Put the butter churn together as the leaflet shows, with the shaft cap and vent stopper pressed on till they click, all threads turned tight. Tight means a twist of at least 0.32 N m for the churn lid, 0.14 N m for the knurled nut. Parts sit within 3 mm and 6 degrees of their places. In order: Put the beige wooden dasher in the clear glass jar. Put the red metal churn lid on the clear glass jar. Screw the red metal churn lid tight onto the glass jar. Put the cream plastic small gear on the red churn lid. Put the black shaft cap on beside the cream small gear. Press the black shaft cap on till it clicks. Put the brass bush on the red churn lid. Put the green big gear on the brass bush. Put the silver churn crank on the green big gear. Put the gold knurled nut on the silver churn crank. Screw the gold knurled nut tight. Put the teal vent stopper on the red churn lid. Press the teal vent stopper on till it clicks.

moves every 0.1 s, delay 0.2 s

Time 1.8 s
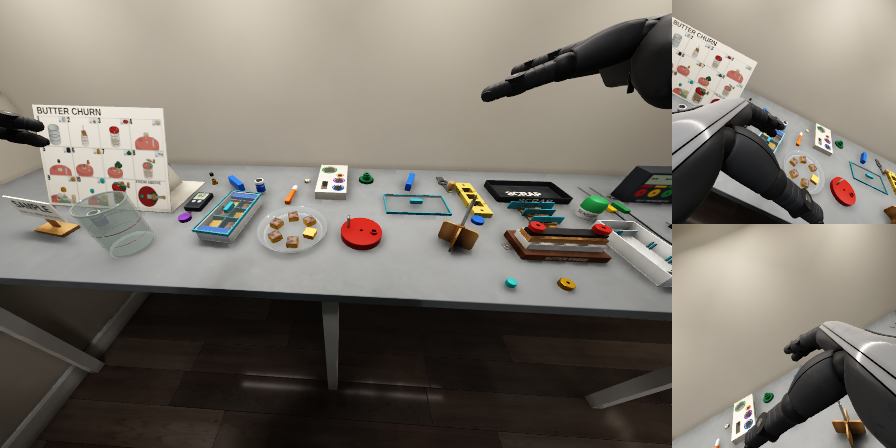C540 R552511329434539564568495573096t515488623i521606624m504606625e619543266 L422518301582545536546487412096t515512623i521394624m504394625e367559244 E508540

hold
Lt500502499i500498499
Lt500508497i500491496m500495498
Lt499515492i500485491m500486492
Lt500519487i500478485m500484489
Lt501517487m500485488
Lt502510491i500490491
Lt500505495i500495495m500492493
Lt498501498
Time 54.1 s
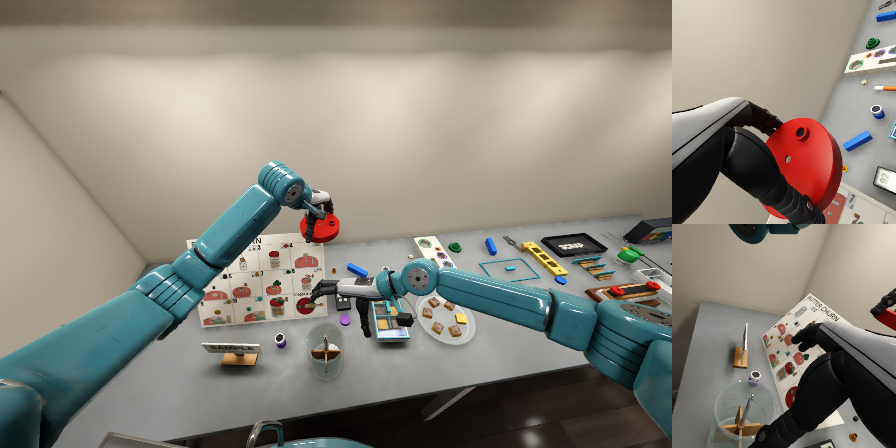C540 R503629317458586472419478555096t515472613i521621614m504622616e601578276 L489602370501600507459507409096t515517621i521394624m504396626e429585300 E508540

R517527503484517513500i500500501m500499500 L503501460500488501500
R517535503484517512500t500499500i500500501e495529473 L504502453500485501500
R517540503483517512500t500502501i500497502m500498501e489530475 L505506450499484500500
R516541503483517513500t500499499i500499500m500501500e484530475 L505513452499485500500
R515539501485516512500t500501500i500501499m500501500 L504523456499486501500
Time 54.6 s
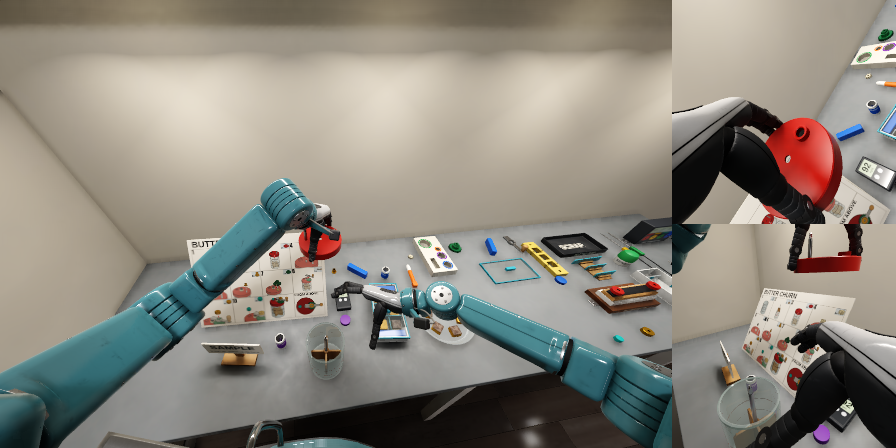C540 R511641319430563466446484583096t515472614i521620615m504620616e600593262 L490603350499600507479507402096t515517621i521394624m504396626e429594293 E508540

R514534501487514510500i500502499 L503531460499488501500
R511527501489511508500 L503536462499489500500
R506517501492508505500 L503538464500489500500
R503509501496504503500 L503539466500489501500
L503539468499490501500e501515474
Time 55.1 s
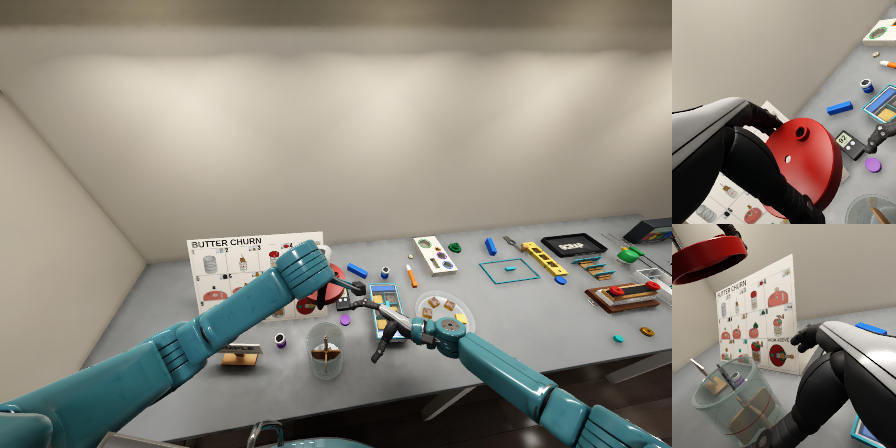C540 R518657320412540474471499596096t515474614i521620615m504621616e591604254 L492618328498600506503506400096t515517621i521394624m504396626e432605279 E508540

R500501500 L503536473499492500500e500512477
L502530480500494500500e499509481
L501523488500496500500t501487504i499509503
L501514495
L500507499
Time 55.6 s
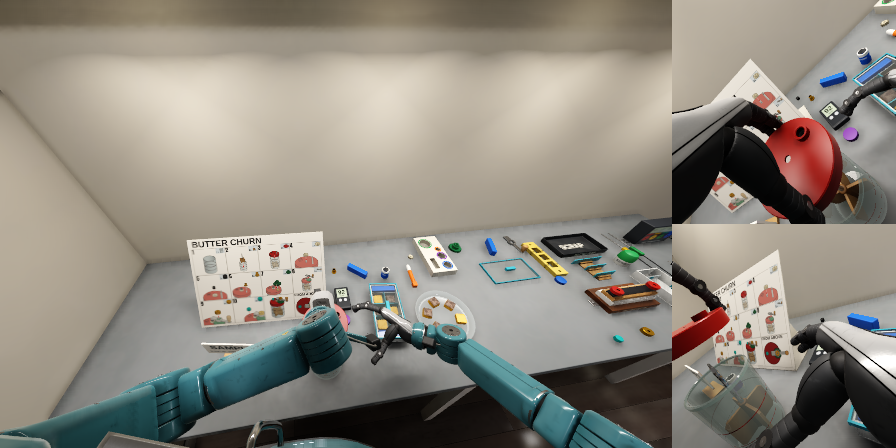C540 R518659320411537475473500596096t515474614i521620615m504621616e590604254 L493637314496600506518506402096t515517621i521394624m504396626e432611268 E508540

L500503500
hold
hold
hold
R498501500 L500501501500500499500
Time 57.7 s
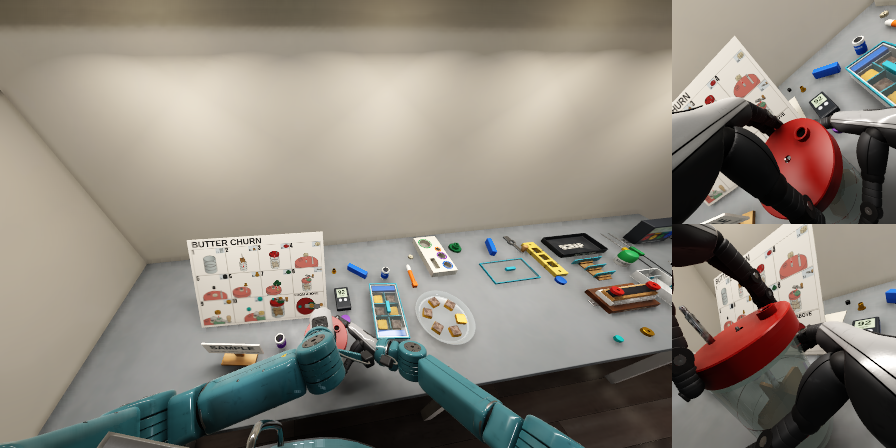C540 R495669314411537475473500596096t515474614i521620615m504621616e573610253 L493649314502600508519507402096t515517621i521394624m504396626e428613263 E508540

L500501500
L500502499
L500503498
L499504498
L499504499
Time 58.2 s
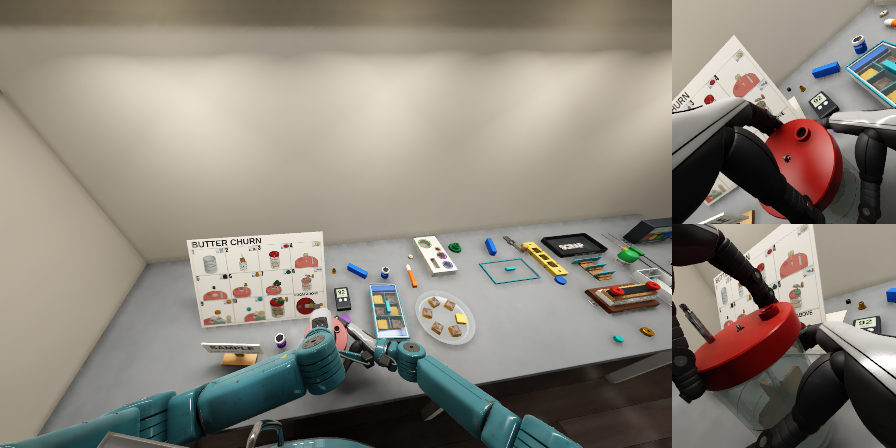C540 R495669314411538475473500596096t515474614i521620615m504621616e573610253 L493650314502600507519507402096t515517621i521394624m504396626e428613262 E508540

L500504500
L500503500
L500502500
hold
hold
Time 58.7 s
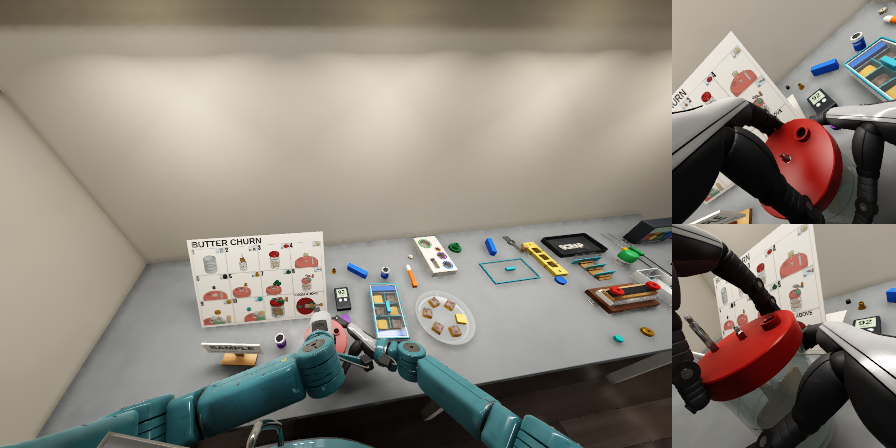C540 R495669314411538475473500596096t515474614i521620615m504621616e573610253 L493652313502600508519507402096t514517621i521394624m504396626e428613261 E508540

hold
R499500500t500502502i500497502m500497502
Rt500505504i500495504m500495504
Rt500505503i500495504
Ri500494504m500495504 Lt501486504
Ri500493504m500494503
Rt500501501i500493504m500494503
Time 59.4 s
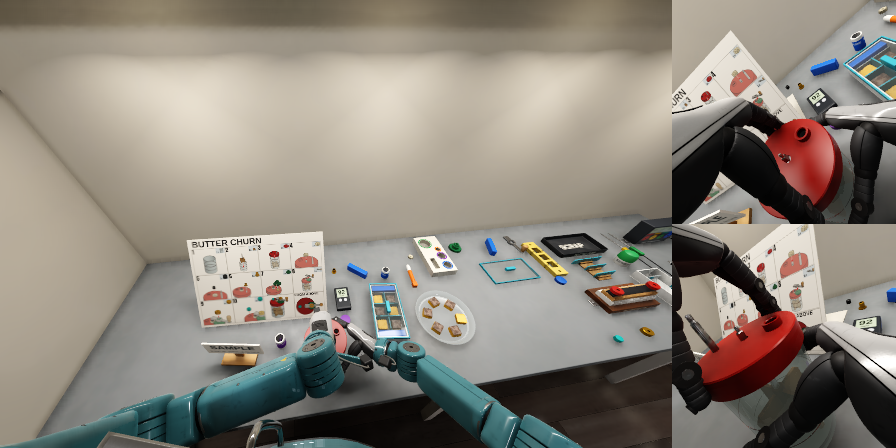C540 R495669314411538475473500596096t515478618i521616619m504616620e573610253 L493652313502600507519507402096t514517621i521394624m504396626e428613261 E508540

Rt500502501i500493503m500494503
Rt500503502i500493503m500495503
Rt500503502i500495502m500495502
Rt500504503i500501500m500495501
R500500499t500505503m500495500
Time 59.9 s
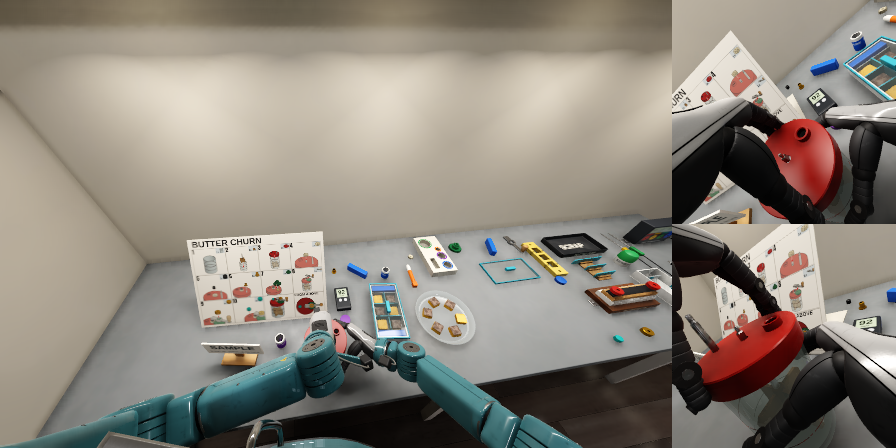C540 R495669314411538475473500596096t515481619i521606624m504608625e573610253 L493652313502600507519507402096t515517621i521394624m504396626e428613261 E508540

Rt500507503m500495500
Rt500503501m500495500
Rt501503501i500498501m500499500
Rt500510503i500492503m500497501
Rt500518505i500486504m500494501
Rt500524505i500483505m500491501
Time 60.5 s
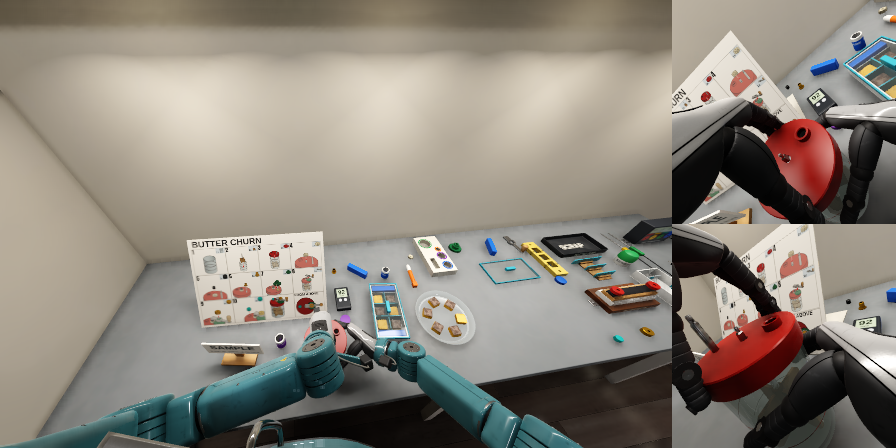C540 R495669314411538475473500596096t515486622i521608623m504602625e573610253 L493652313502600507519507402096t515517621i521394624m504396626e428613261 E508540

Ri500485504
Lt502485504i499509502
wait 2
L501501500500516499500t502483504i499510503m501507500e480493508
L501501501501532499500
L500500500501539500500i500511503
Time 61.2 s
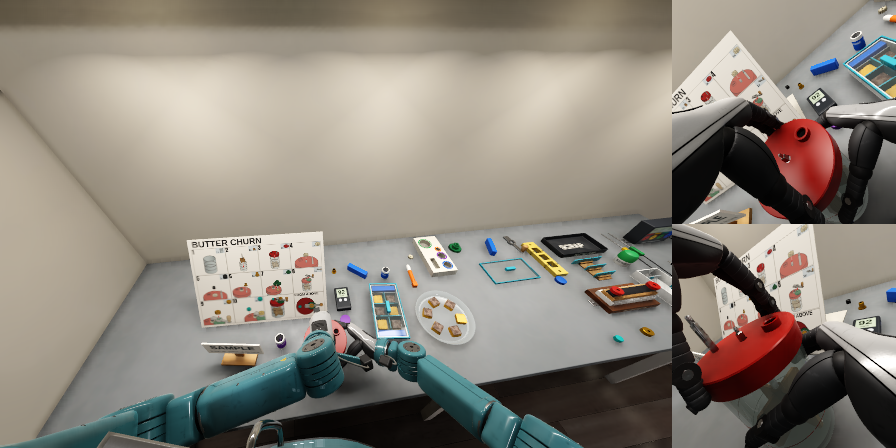C540 R495669314411537475473500596096t515489623i521605624m504601626e573610254 L493652314503600507511507401096t515516621i520394624m503396626e424612263 E508540

L501500500500539500500m501508501
R499500499500500500500 L502501500500540500500e466472523
L502501500500540499500t499484504m501509501
L501501500500540499500
L502501499500540499500
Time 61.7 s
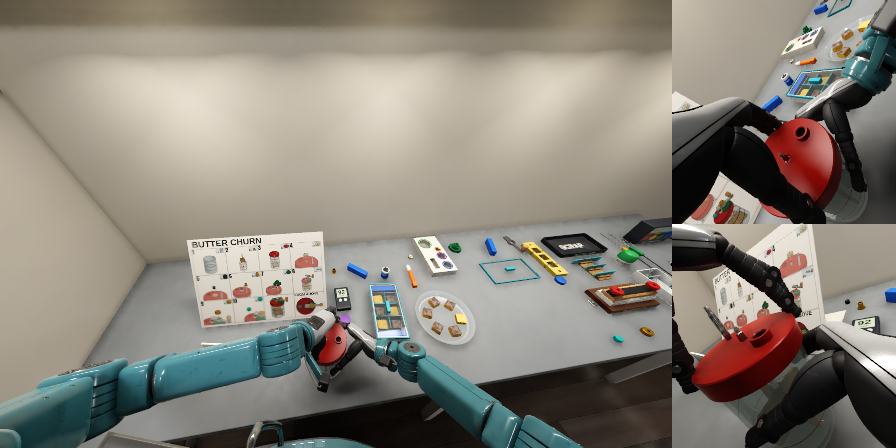C540 R495669314411538475473500596096t515489623i521605624m504601626e573610253 L493653313506600503443506418096t516516622i520394624m503395626e405599274 E508540

L501501499500539499500
L501501498499538499500
L501501499499535499500
R499500500 L500501499500532500500
L500501500500531500500
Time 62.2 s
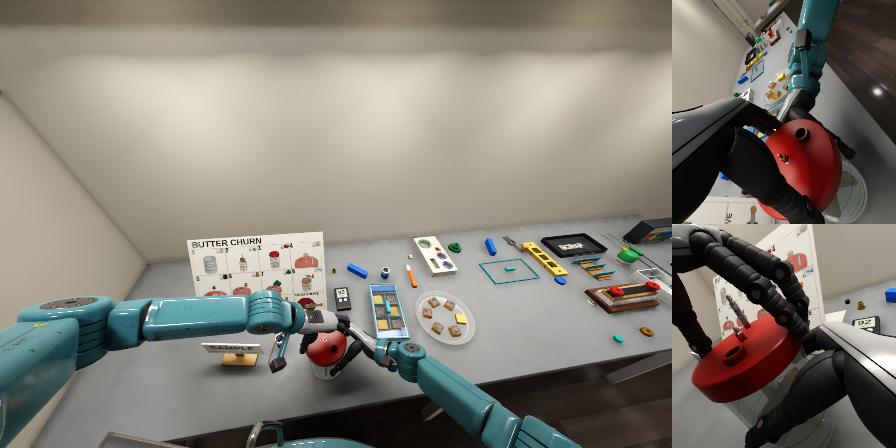C540 R495669314411538475473500596096t515489623i521605624m504601626e573610253 L494653313508600498403507475096t514517621i520395624m504396626e402581291 E508540

L500501500500531500500
L500501500499531500500
L500501499499534500500t498482505i501510503m501507501
L500501498499538500500
L500501498499540500500
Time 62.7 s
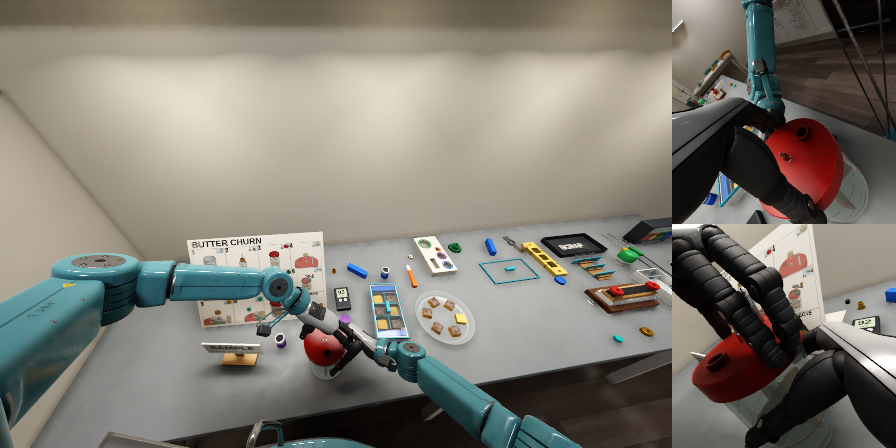C540 R495669314411538475473500596096t515489623i521605624m504601626e573610253 L494653313505600495405506532096t516517621i521394624m504396626e411575300 E508540

L500501498499540500500
L500501498500540500500e541500512
L500501498500540500500
L500501499499540500500
L499501499499540500500
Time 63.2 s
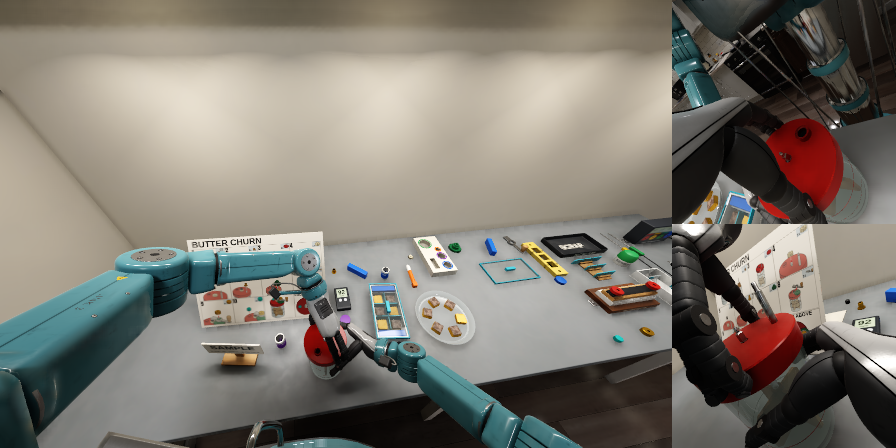C540 R495669314411538475473500596096t515489623i521605624m504601626e573610253 L493653313500600493451506587096t516517621i522394624m505396626e431576306 E508540

Rt501520504m500491500 L499501498500540501500e543497502
L499501498500539501500
L499501499499539501500
L499501499499538501500
L500501499500526501500
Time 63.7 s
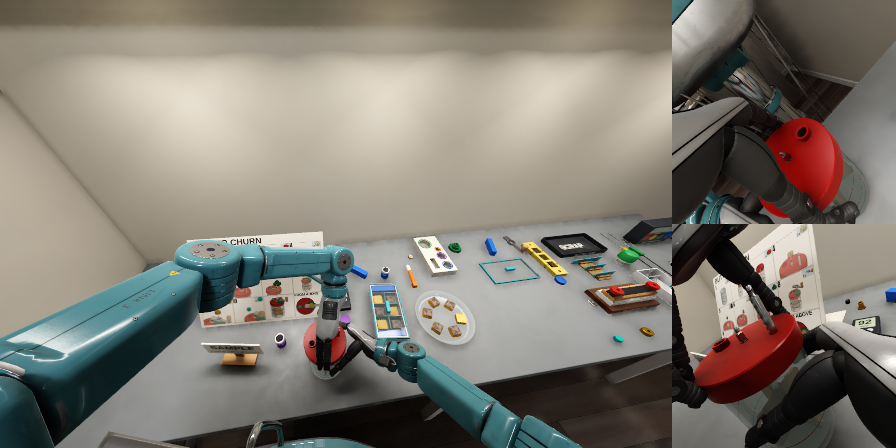C540 R495669314411537475473500596096t515489623i521605624m504601625e573610253 L493653313496600494520507598096t515516622i522394624m505395626e451575306 E508540

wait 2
Lt499487503i499509502m500507500
L500501500t500495502i500503501m500502500
Lt500501500i500499500m500499500
Lt500501499i500499499
Lt500501499i500499499m500498499
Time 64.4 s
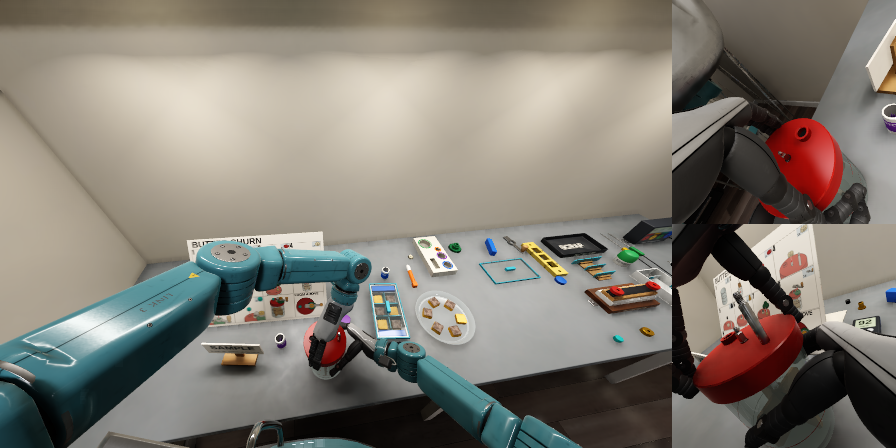C540 R495669314411537475473500596096t515489623i521605624m504601625e573610253 L493653312494600496541507591096t515517621i522393624m505395626e456575306 E508540

Lt500502498i500498498m500498498
Lt500505497i500494496m500494497
Lt500507496i500486490m500489493
Lt497506496i500484487m500490494
Li500492493
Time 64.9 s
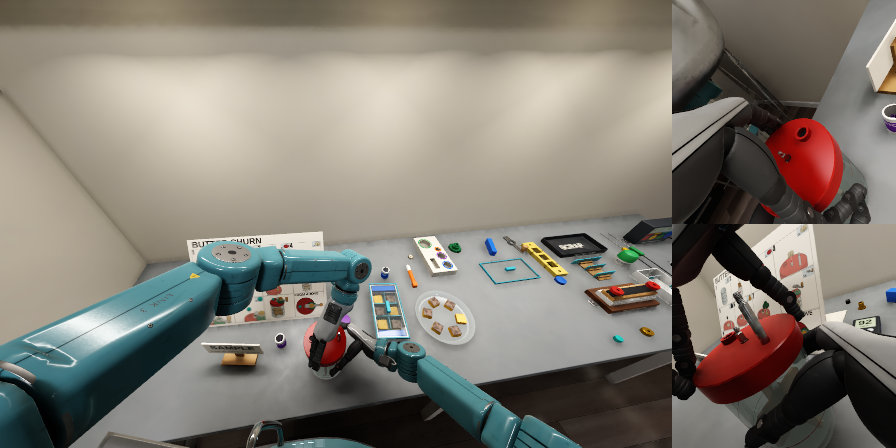C540 R495669314411537475473500596096t515489623i521605624m504601625e573610253 L493653312493600495541507591096t515521618i521391623m505390623e456575306 E508540

Lt501501499i500499499m499497498
Lt502500500
Li500502502
hold
hold
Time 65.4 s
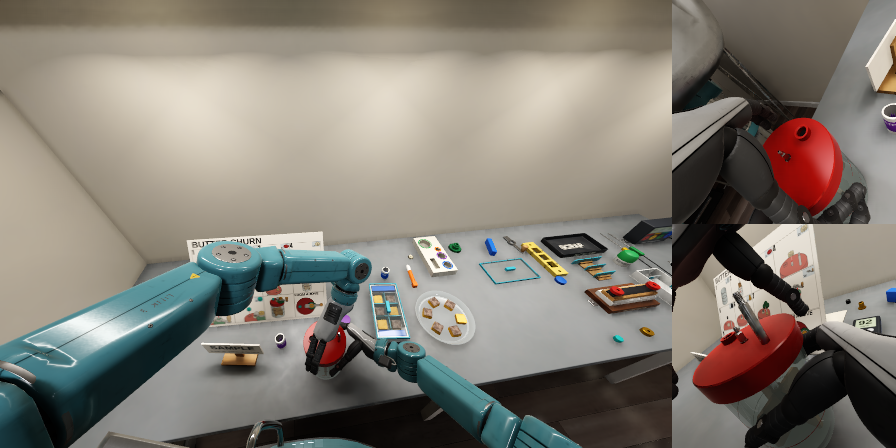C540 R495669314411538475473500596096t515489623i521605624m504601625e573610253 L493653312494600495542507591096t515526616i521381616m504381617e456575305 E508540

L500499500
L500497500
L500491500e497492505
L500486500500498500500
L500487500500480500500
L500491500500459500500
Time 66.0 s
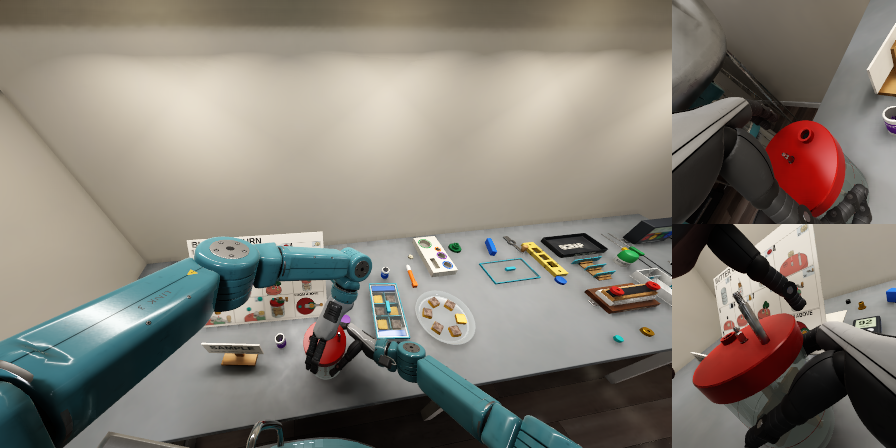C540 R495669314411537475473500596096t515489623i521605624m504601625e573610253 L493649312494600496541507591096t515526616i521381616m504381617e455572307 E508540

L499496500499448500500e453503502
L500498500499446499500e447503499
L501500500500446499500
L500500500500446500500
L500500500500446500500e445499486
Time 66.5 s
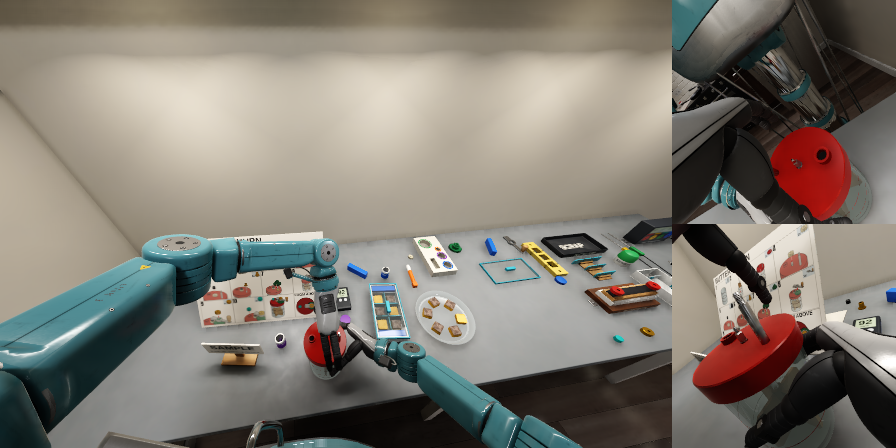C540 R495668314411537475473500596096t515489623i521605624m504601625e573610253 L494647312499600493455506589096t515526616i521381616m504381617e430573307 E508540

L500501500500447499500
L500500500500454499500
L500500500500462499500
Rt500519504i499487503m500491501 L500500500500466499500
L500500499500468499500e483502489
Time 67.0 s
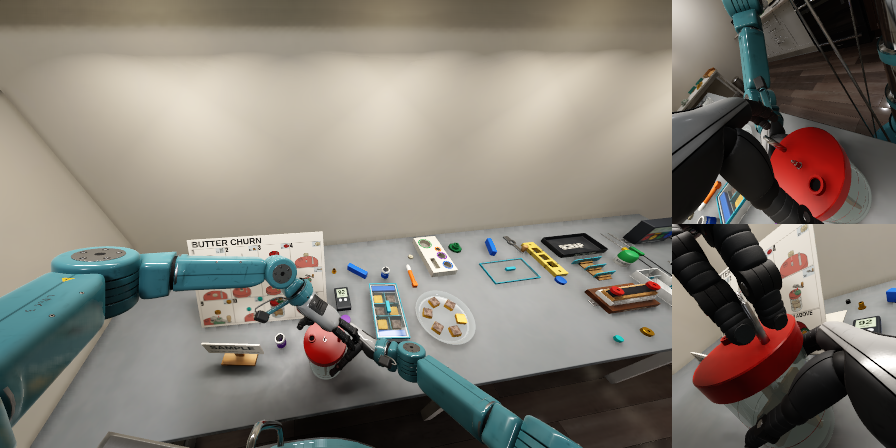C540 R495669314411538475473500596096t515489623i521605624m504601625e573610253 L494647313505600495402506521096t515526616i521381616m504381617e408572300 E508540

L501500498499469499500e483520478
L501500499499468500500e486535468
L499501501500466500500
L499503502501459500500
L500506502501456501500
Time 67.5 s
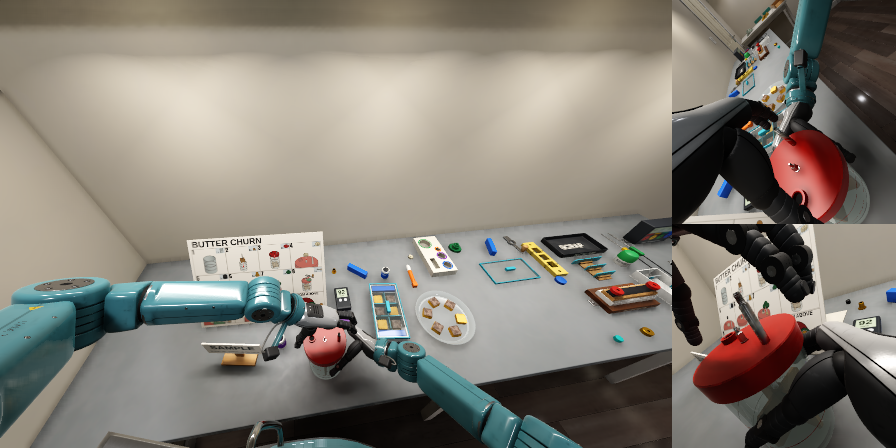C540 R495669314411538475473500596096t515488623i521603625m504601626e573610253 L494647312508600498407507463096t515526616i521381616m504381617e400582288 E508540

L500510502501470500500
L499514502
L499514501
L500510500t500498501i500503502m500503502
Lt500495502i500505503m500505503
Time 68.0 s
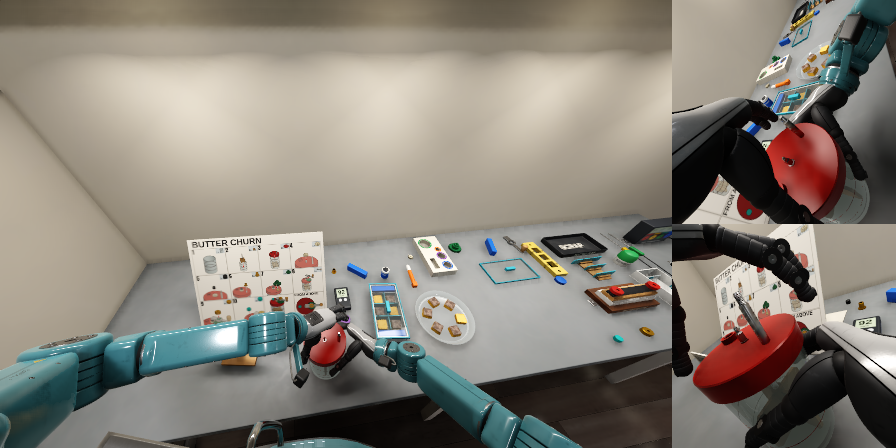C540 R495669314411538475473500596096t515488623i521603625m504601626e573610253 L494652313508600502431507428096t515526616i521381616m504381617e403595277 E508540

Li500505503m500505503
Lt500496502i500504503m500504503
Li500503503m500504503
Ri500490503m500490501 Li500504503m500504503
Lt500498502i500507504m500505503
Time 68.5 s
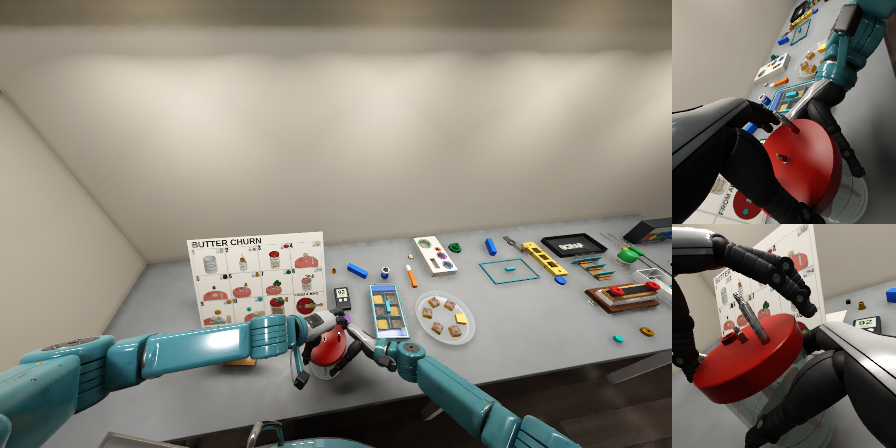C540 R495669314411538475473500596096t515488623i521603625m504601626e573610253 L494654313508600502431507428096t515520618i521387620m504387622e403595277 E508540

Lt500498502i500508504m500505503
Lt500497502i500507503m500506502
Lt500499500i500506502m500506501
L500501500i500499500m500505500
Li500499500m500505500
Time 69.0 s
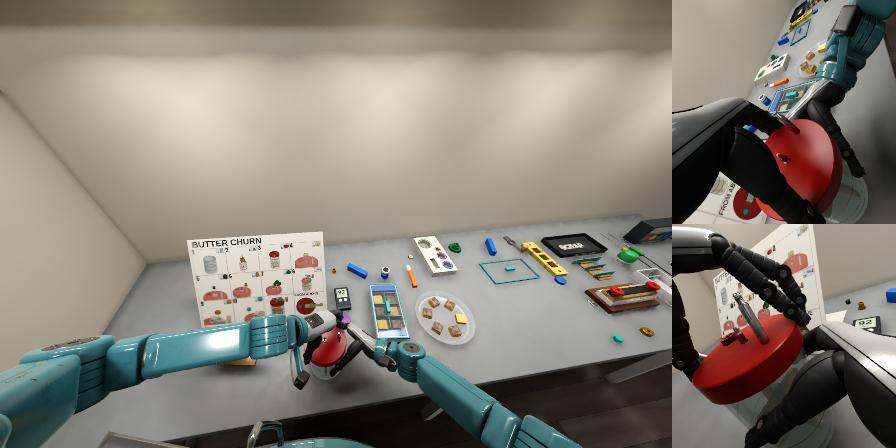C540 R495669314411538475473500596096t515488623i521606624m504600626e573610253 L494653313508600502431507428096t515519620i521395625m504395625e403595277 E508540

Lt500494502i500504501m501500500
Lt500487504i500509502m500502500
Lt500482505i499512503m500504501
Lm500506501
Li499512503m500507501
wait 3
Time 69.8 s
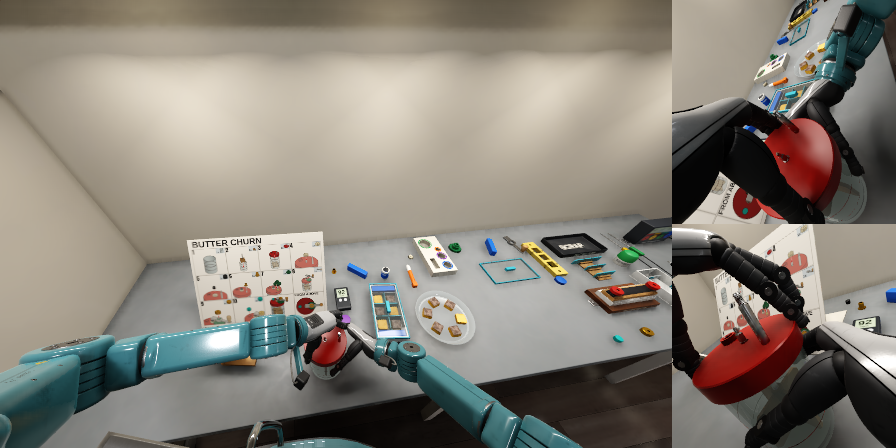C540 R495669314411538475473500596096t514488623i521606624m504600626e573610253 L494654313508600502431507428096t515516621i521395624m504396625e403595277 E508540

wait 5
L501501500500502500500
L501501500500514500500
L501501500500529500500
L501501500500536499500t499486503
L501501499500536499500
L501501499500533500500
L500501500500531500500
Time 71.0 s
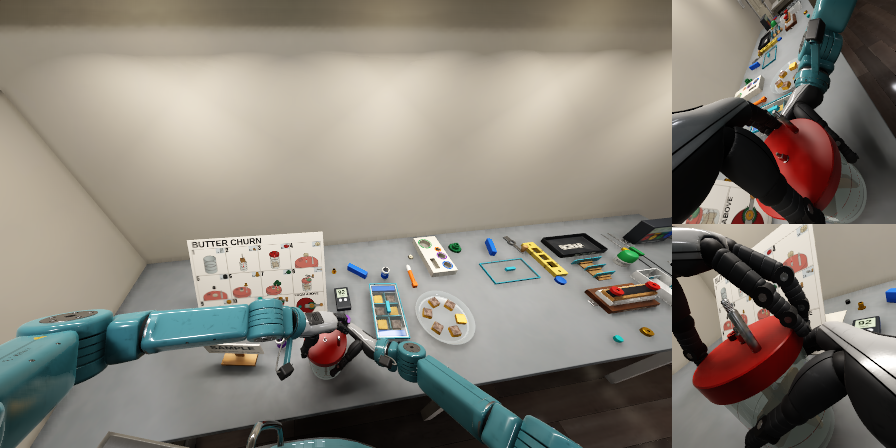C540 R495669314411538475473500596096t514488623i521606624m504600626e573610253 L494654313508600499408507462096t515516621i521395624m503396625e402583289 E508540

L500501501500530500500
L500501501500530500500
L500501500500532500500t498487503i500513504
L501501500499535499500
L501501500499536499500
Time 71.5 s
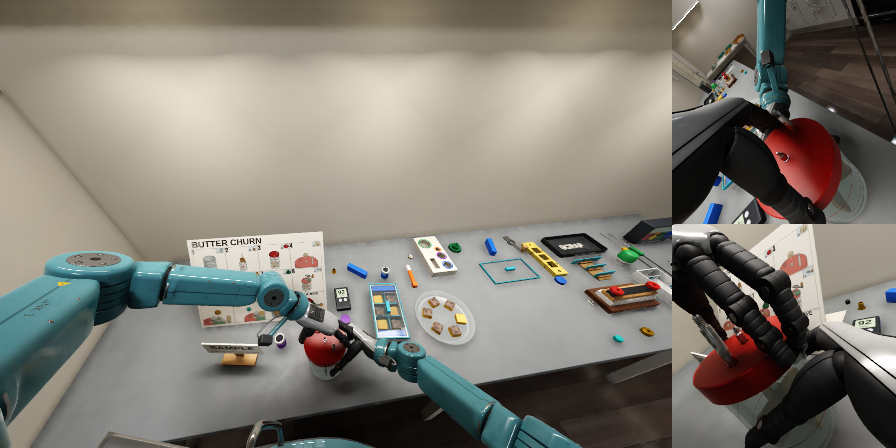C540 R495669314411538475473500596096t514488623i521606624m504600626e573610253 L493654313505600495402506518096t516516621i521395624m504396625e410574300 E508540

L501501500500537499500
L501501500500537500500t496487503
L500501500500537500500e539499511
L500501500500535500500
L500501500500529500500
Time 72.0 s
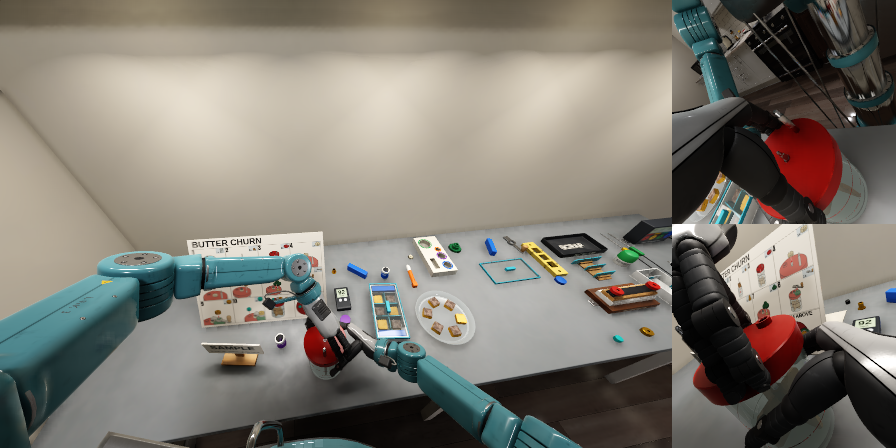C540 R495669314411538475473500596096t514488623i521606624m504600626e573610253 L493654312502600492433507574096t516516621i521395625m504396625e427577305 E508540

L500501500500523500500
L500501500500520500500
L501501500500520500500
L501501500500520500500
L500501500500520500500
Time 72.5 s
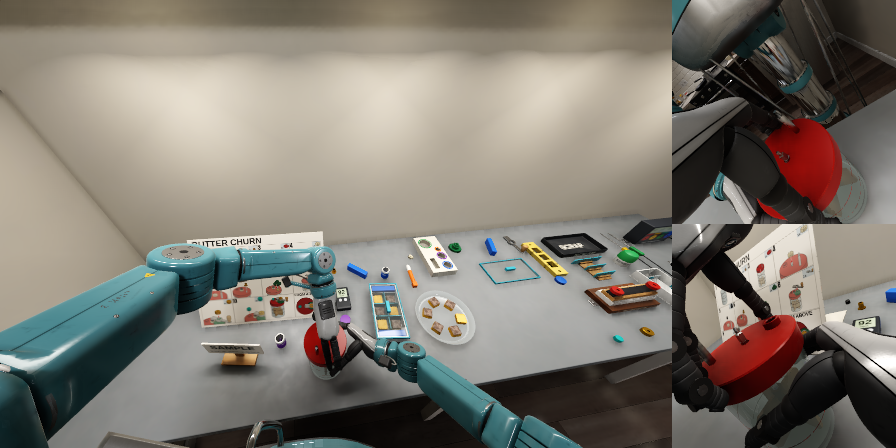C540 R495669314411538475473500596096t514488623i521606624m504600626e573610253 L493654312498600492474507596096t515516621i521395625m504396625e440576307 E508540

L500501500500521500500
L500501500499521500500t494488502i501514504m501507501e523496500
L500501500500521500500
L500501500500521500500
L501501500500522500500t490489502i501514504
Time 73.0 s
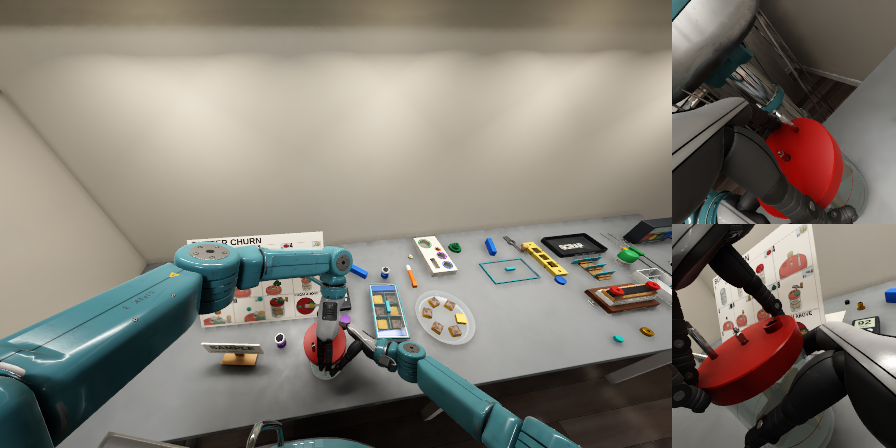C540 R495668314411538476474500596096t515488623i521604625m504600626e573610253 L493654312495600493509507599096t518516621i521395624m503396626e450575307 E508540

L501501500500520500500
L501501500500512500500
L501501501
Lt489487502i501514504m502506501
hold
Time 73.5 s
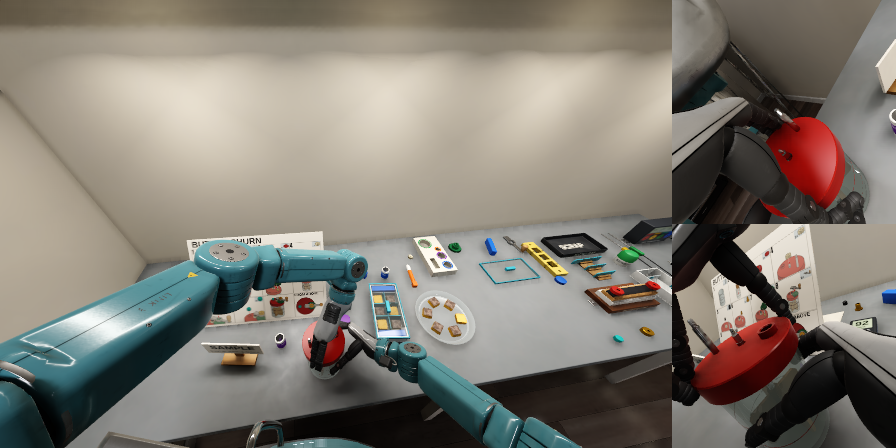C540 R495668314410538476474500597096t515490624i521603625m504600626e573610253 L492654312493600495535507593096t518516621i521395624m504397626e455575306 E508540

Rt499511503i500494502m501494501 Lt493492502i501509503m501504501
Rt500503500i500499500m500499500 Lt499499500i500502501m500502500
Rt500499500i500501500m500501500 Lt500501499i499500500m499500500
Rt500499500i500501500m500502500 Lt500502499i500499500m499499500
Rt500499499i500502499m500502500 Li500499499m500498499
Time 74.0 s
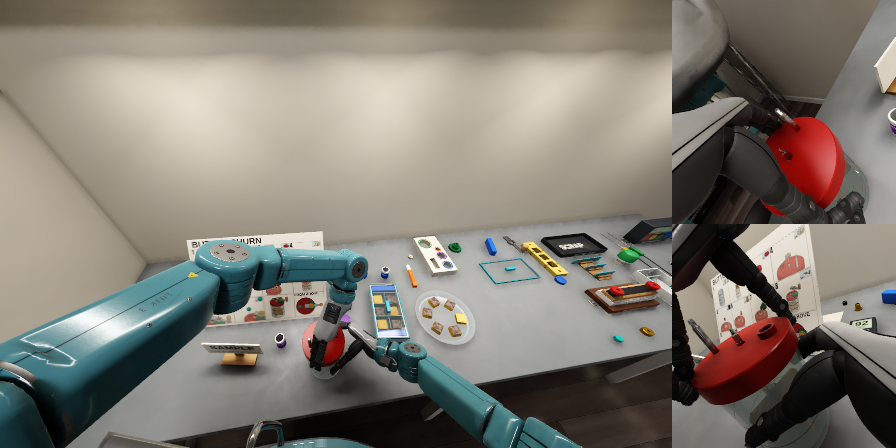C540 R495668314410538476474500597096t515489623i520604625m504600626e573610253 L493654312493600495535507593096t518517621i522394624m504396626e456575306 E508540

Rt500498499i500502499m500503500 Lt500503499i500498499m500498499
Rt501494497i500507496m500508497 Lt499505497i500490494m500491495
Rt501488493i501514491m500515492 Lt500509494i500484489m500488492
Rt501485491i501515490m501517490 Lt496505496i500483487
Rt500491494i501509494m501511493 Lt498502498i500495495m501494496
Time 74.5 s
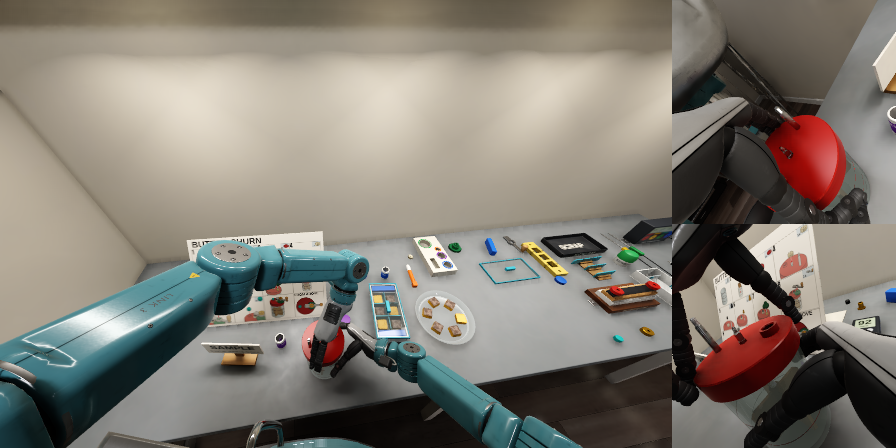C540 R494668313411538475473500596096t515483621i520609622m503608624e573610253 L493654312494600495537507593096t518522618i521388622m504389623e456575306 E508540

Rt501497498 Li500502501
Rt498500499
Rt499501500
hold
hold
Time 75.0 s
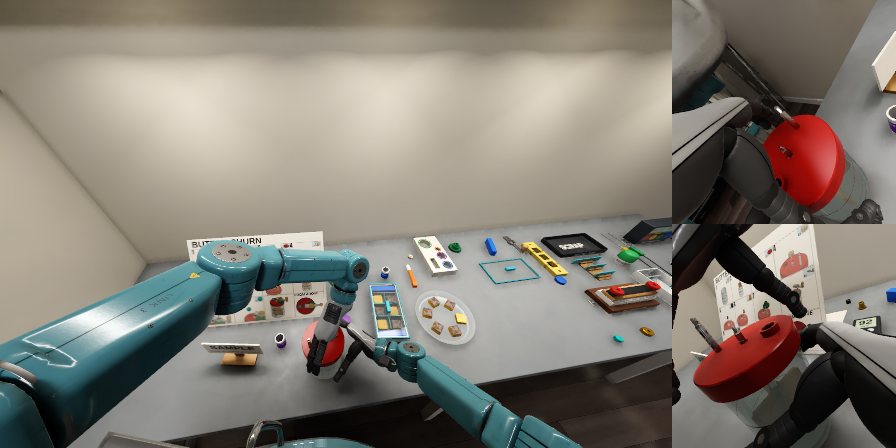C540 R495669314411538475473500596096t515473614i521621614m504621616e573610253 L493654312494600495537507593096t516525616i521381616m504381617e456575306 E508540

hold
R501500500
R503499501 L500497500
R507497502 L500491500
R513494504 L500484500
R519492505 L499478500
R524490507 L500472500e489483509
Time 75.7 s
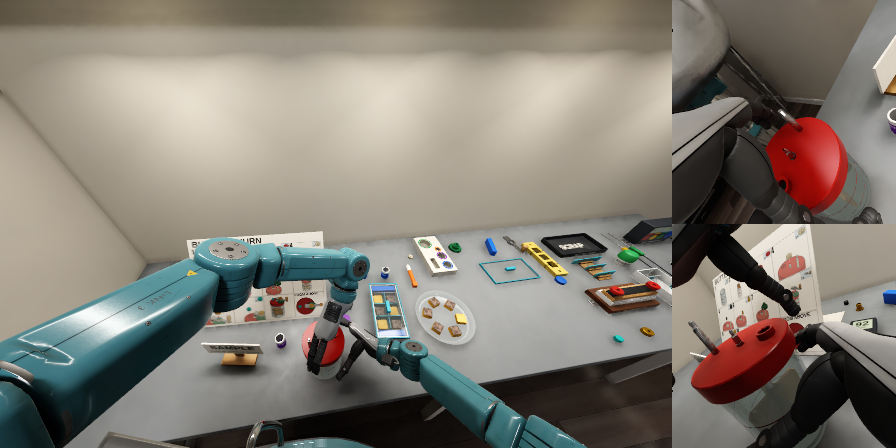C540 R498667314411538475473500596096t515473615i521621614m504621616e576610253 L493650312494600495537507593096t516525616i521381616m504381617e454573307 E508540

R527488508 L500469500e490481509
R529488508 L500471500e491483507
R529488508 L500476500
R525489508 L500483500
R521491506 L500490500
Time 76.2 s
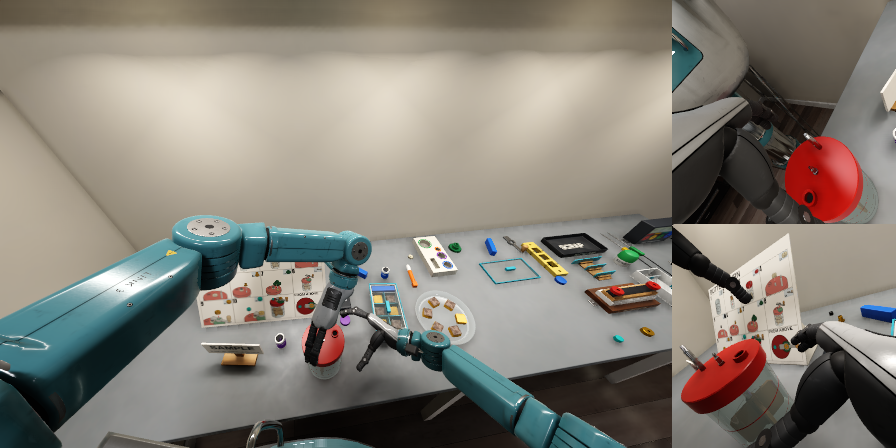C540 R512661319411538475473500596096t515473615i521621614m504621616e587606254 L493635312494600495537507593096t516525616i521381616m504381617e449564311 E508540

R515494504
R508496502 L500499500
R503498501
hold
hold
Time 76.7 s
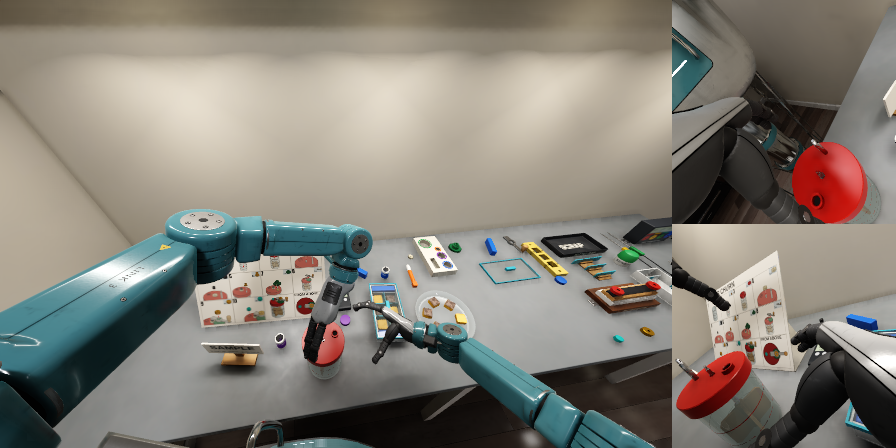C540 R519658321411538475473500596096t515473615i521621614m504621616e591604254 L493633312494600495537507593096t516525616i521381616m504381617e448563311 E508540

hold
R500501500i500498501m500499500
Rt501504503i501495505m500497503
R500500500t501509506i502489508m501492506
Rt502512507i502487508m502488508
Rt501511505m502488506
Rt500507503
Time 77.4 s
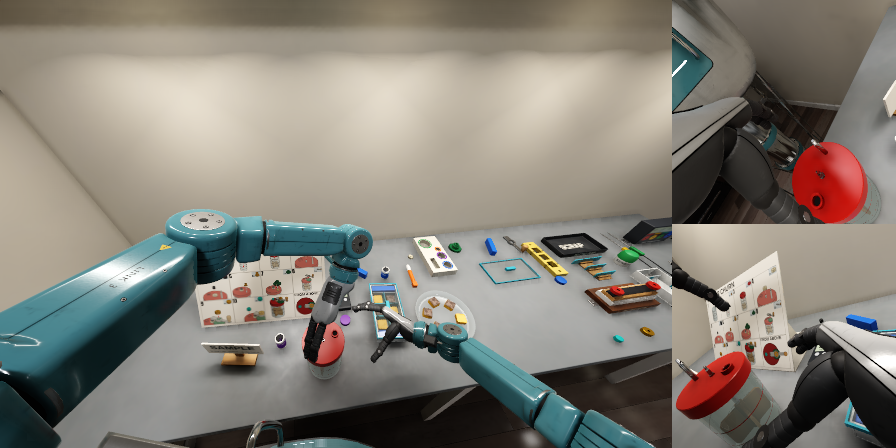C540 R519658321411538475473500596096t516481620i523611622m505614622e591604254 L493633312494600495537507593096t516525616i521381616m504381617e448563311 E508540

Ri500498501
Rt499501501
hold
hold
hold
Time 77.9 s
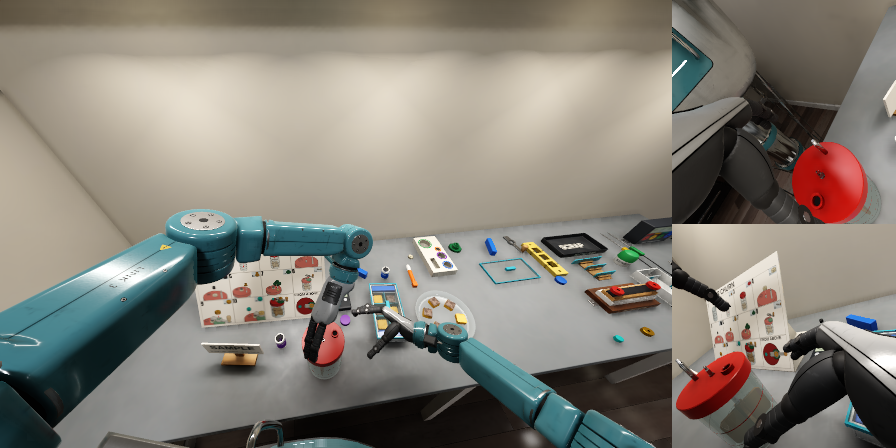C540 R519658321411538475473500596096t515487623i524606624m507607625e591604254 L493633312494600495537507593096t516525616i521381616m504381617e448563311 E508540

Re494505494
Re489509490
Re488510490
Re487509491
Re486509491
Re485508492
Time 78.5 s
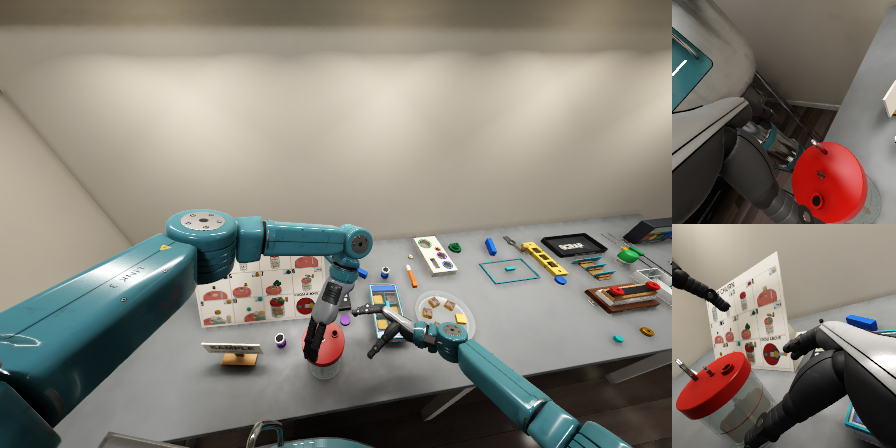C540 R519658321411538475473500596096t515488623i524606624m507606625e586608250 L493633312494600495537507593096t516525616i521381616m504381617e449563311 E508540

Re488506494
hold
hold
R506500499500501498500t500504501i500498500m500497500 L500500500500497499500
R513499496500503496500t500510501i500493501m500492500 L500500499499493499500
